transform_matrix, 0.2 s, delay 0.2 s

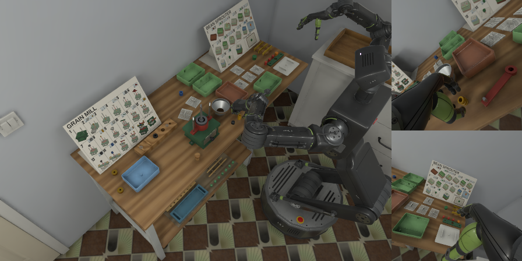R 435 -312 316, 4 25 -97, 98 -18 0, 96, tips 15 -12 123, 21 106 124, 4 106 125, -13 107 122, -28 104 102. L 485 178 42, -1 0 -100, -100 2 1, 37, tips 15 -21 124, 24 -73 126, 6 -73 125, -10 -40 66, -22 -39 60. Base. Camera -12 1082 1287, 39 -43 -81, -75 -66 -1
right matrix: 0.173 0.984 0.042 0.435 0.953 -0.178 0.246 -0.312 0.250 -0.003 -0.968 0.316; gripper: 0.096; thumb: 0.015 -0.012 0.123; index: 0.021 0.106 0.124; middle: 0.004 0.106 0.125; ring: -0.013 0.107 0.122; little: -0.028 0.104 0.102
left matrix: -0.015 -1.000 -0.007 0.485 -1.000 0.015 0.004 0.178 -0.004 0.007 -1.000 0.042; gripper: 0.037; thumb: 0.015 -0.021 0.124; index: 0.024 -0.073 0.126; middle: 0.006 -0.073 0.125; ring: -0.010 -0.040 0.066; little: -0.022 -0.039 0.060
base: 0.000 0.000 0.000

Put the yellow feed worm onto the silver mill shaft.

right matrix: 0.173 0.984 0.042 0.435 0.952 -0.178 0.247 -0.312 0.251 -0.003 -0.968 0.316
left matrix: -0.015 -1.000 -0.004 0.485 -1.000 0.015 0.003 0.178 -0.003 0.004 -1.000 0.027; thumb: 0.015 -0.021 0.125; little: -0.021 -0.039 0.060
base: 0.000 0.000 -0.001
